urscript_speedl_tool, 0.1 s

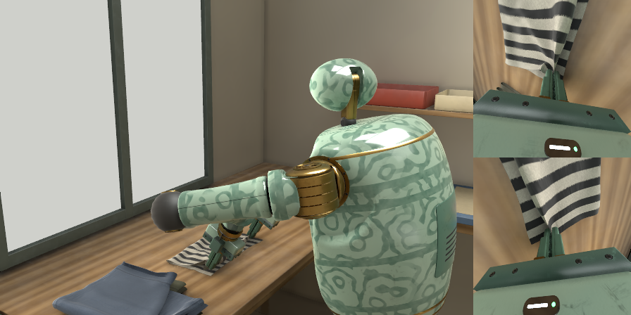R 47 666 1573, -40 88 25, -74 -48 47, 2. L -76 662 1340, -40 88 26, 74 47 -47, 2. Base. Camera 685, 0 25 97, 100 1 0

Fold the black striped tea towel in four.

speedl(in_tool([0.000, 0.000, 0.000, 0.00, 0.00, 0.00]), a=5) # right
rq_move(255) # right
speedl(in_tool([0.000, 0.000, 0.000, 0.00, 0.00, 0.00]), a=5) # left
rq_move(255) # left
set_base([0.000, 0.000, 0.00])
